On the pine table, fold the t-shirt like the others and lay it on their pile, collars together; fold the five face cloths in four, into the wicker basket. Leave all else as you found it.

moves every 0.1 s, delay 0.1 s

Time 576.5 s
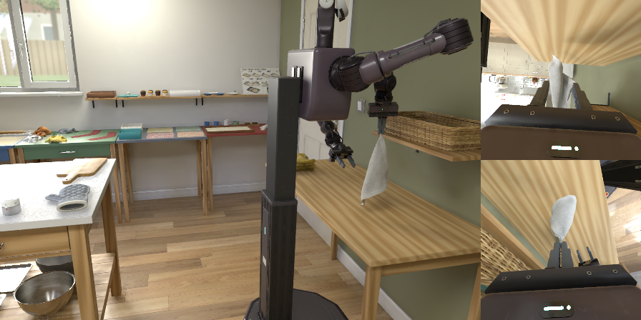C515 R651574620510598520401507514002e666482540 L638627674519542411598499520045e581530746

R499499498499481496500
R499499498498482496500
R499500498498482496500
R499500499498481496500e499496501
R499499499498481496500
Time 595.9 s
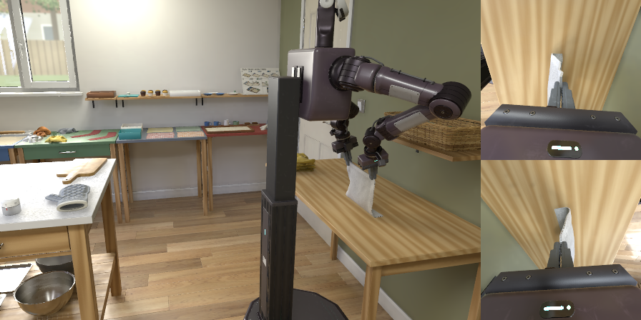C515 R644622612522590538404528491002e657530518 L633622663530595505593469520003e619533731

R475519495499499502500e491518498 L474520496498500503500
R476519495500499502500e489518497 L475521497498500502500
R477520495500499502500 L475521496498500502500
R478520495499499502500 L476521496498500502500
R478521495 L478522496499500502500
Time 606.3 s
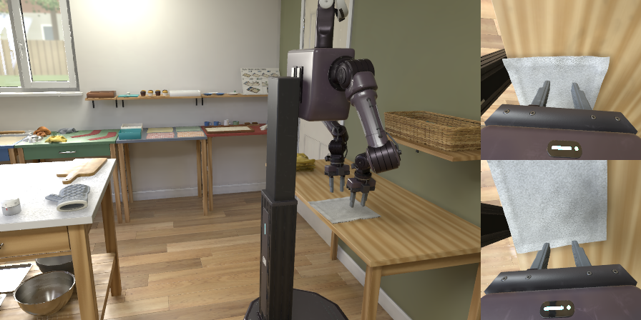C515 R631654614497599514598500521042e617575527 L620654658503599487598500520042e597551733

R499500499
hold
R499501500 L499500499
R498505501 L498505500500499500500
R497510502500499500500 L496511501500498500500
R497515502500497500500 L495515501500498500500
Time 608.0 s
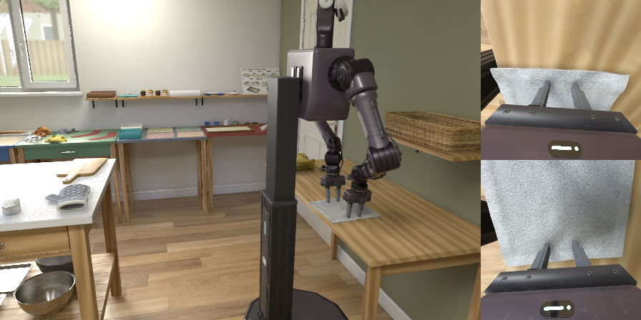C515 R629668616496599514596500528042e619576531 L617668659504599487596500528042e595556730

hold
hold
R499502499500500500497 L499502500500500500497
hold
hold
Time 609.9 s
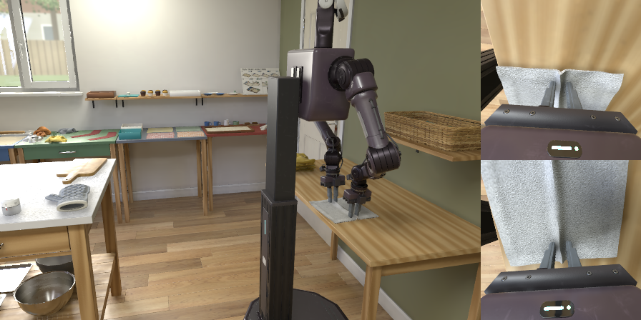C515 R629668616496599514596500528020e619577531 L617668659504599486596500528020e595556731

hold
L499502500501500500500
L499502500
hold
hold
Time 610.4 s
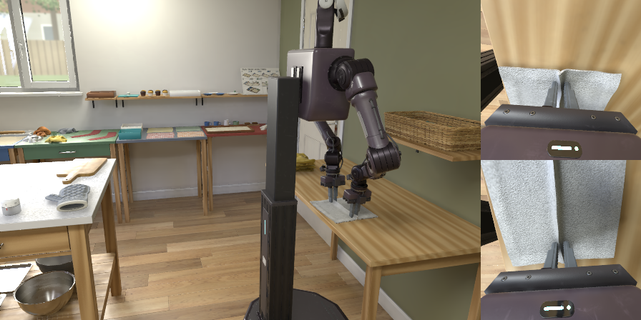C515 R629668616496599514596500528010e619577531 L617668659504599487596500527012e595556730

R499502498500500500495 L499502500500500500494
R499502498500500500495 L499502500500500500494
R499502499500500500495
hold
hold
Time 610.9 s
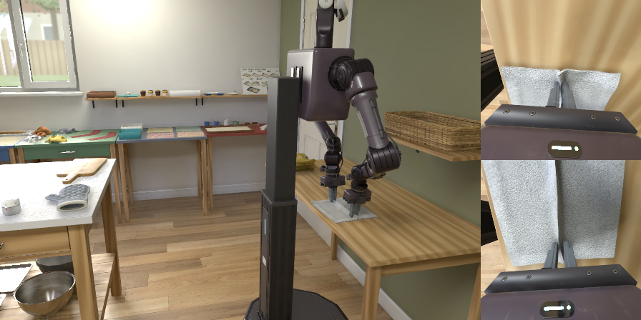C515 R629668616496599514596500528008e619576531 L617668659504599487596500527005e595556730

L499502500500500500490
hold
hold
R499502498500500500490
hold
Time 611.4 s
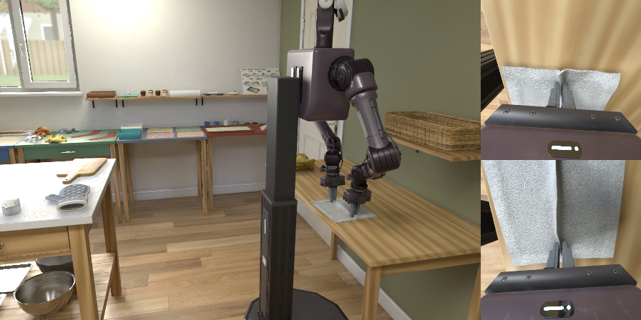C515 R629668616496599514596500528004e619577531 L617668659504599487596500527004e595556730

hold
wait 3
R499497499 L500497501
R499491499 L500491500
R499483499500501499500 L501483500500500499500
R500476499501501498500 L500477500501500498500
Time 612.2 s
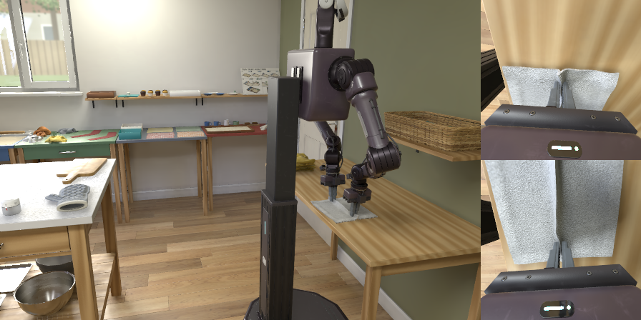C515 R629666616496599514596500528004e619576531 L617666659504599487596500527004e594556731

R500474499501501498500 L500474500501501498500e500488508
R501474499500501498500 L501473499501501498500e501487508
R500475499500501498500 L502474499501500498500
R501475499501502498500 L503475500500500498500
R504475499501502497500 L506475499500501497500
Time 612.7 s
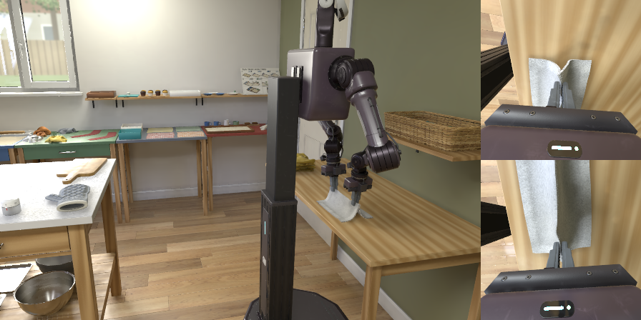C515 R629653616500599515596496526004e617575527 L618653659508599488596496527004e593550735

R507475498501502496500 L509475498501502496500
R512475497501503496500 L514475497502502496500
R516476496500503496500 L519476497501501496500
R518480495500503496500 L521479496501501496500
R520484495501503496500 L523484496501502496500
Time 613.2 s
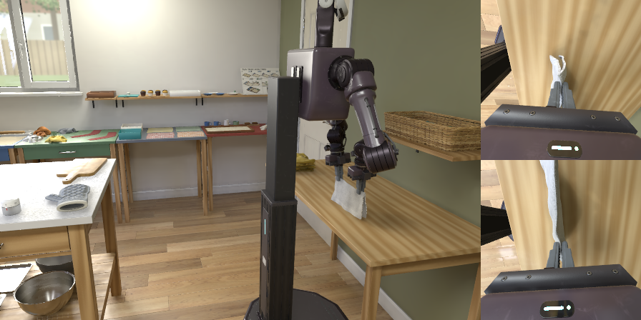C515 R635639615507598516597489522004e614575527 L624639658514598489596489525004e594546737

R521490495501502496500 L523490495501501496500
R522496495501502495500 L523496495502500495500e516502494
R523499495501502494500 L524499494502500494500
R524500494502501494500 L526500494501500494500
R526500494502501494500 L526501493501500494500
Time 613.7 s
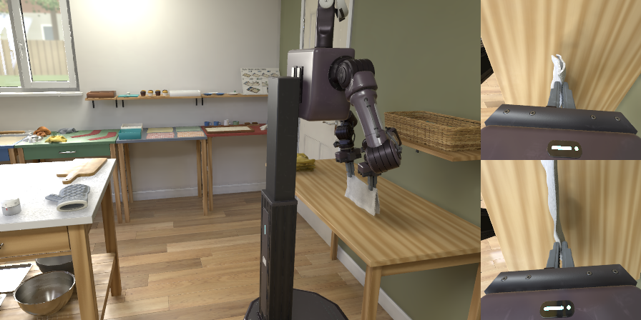C515 R647634612516597517597481518004e617573525 L638634656522597491595481523004e602547734

R525501494501501495500 L524501493501499494500
R520502495501500496500 L519501495501499496500
R513502496501500497500 L512501497501500497500
R506500498 L505501498
hold
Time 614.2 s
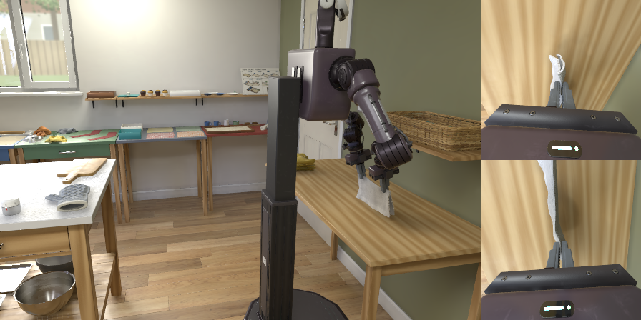C515 R659635609523595519595473517004e622568519 L650635653529595493593473523004e607549730

hold
hold
hold
hold
L500499500
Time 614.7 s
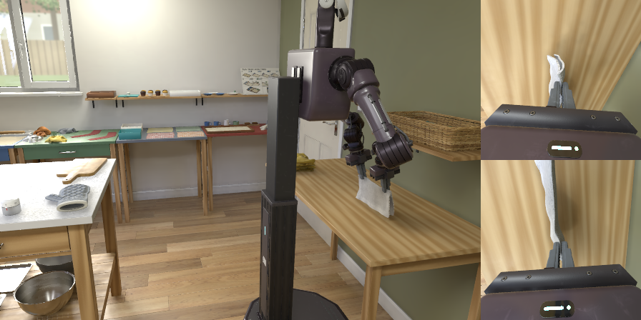C515 R660635609524595519595473517004e622568519 L650635653530595493593473523004e607549730

hold
hold
hold
hold
hold
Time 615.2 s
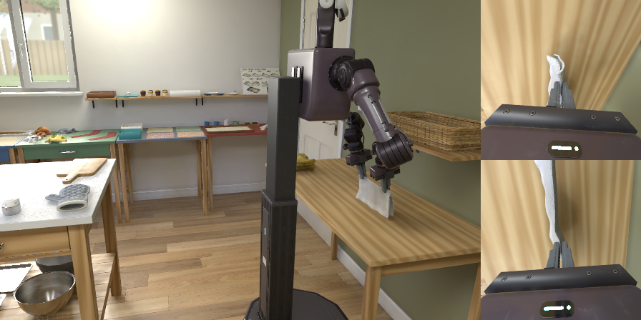C515 R660635609524595519595473516004e622568519 L650635653530595493593473523004e607549730

hold
hold
hold
hold
hold
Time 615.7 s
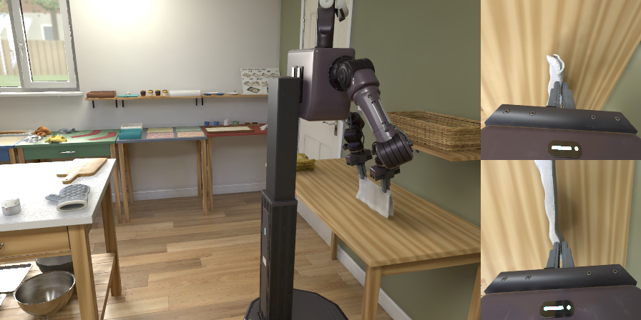C515 R660635609524595519595473516004e622568519 L650635653530595493593473523004e607549730

hold
hold
hold
hold
hold
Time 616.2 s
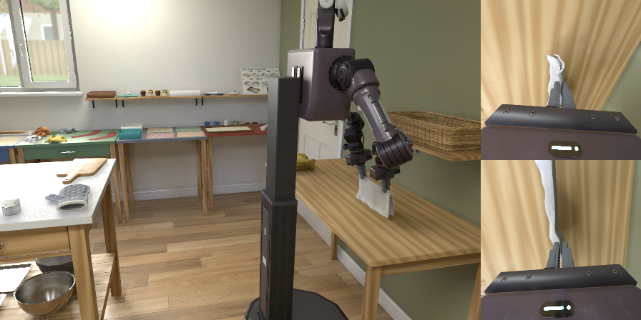C515 R660635609524595519595473516004e622568519 L650635653530595493593473523004e607549730

hold
hold
hold
hold
hold
hold
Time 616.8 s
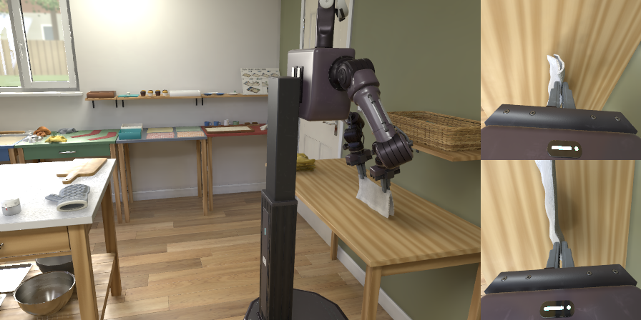C515 R660635609524595519595473516004e622568519 L650635653530595493593473523004e607549730

R498504500500500499500 L498504500
R496508500 L496508500500500499500
R493510499501501498500 L492511498500500498500
R488510498501501497500 L488511497501499497500
R482508496501500497500 L482508497501499497500
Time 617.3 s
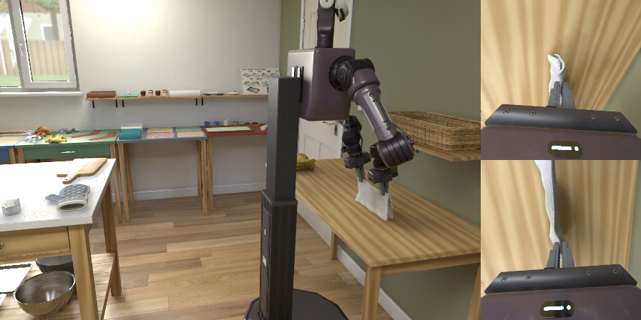C515 R657639609525595519595472516004e622567517 L648639653531595493593471523004e606550730

R478505495501500497500 L478505495500500497500
R477505495501500496500 L477505495500500496500
R478506496501501496500 L477506495501500496500e502497501
R480509496501501495500 L479509496501500496500
R481512496501501495500 L482512495501499495500
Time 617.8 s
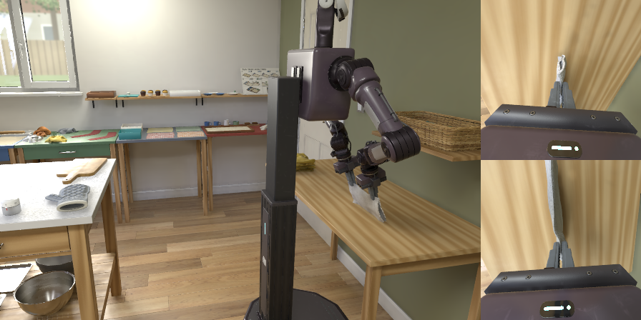C515 R646643607531593520593466515004e623561512 L636643650537593494591466524004e603550731

R484514495501501495500 L483514496501499495500
R485515496502501495500 L484515497501499495500
R486517497501501495500 L486517498501499495500e518508483
R488518497501501495500 L487518497501499495500e511513482
R489518497501501495500e499511512 L488519497501499495500e505516482
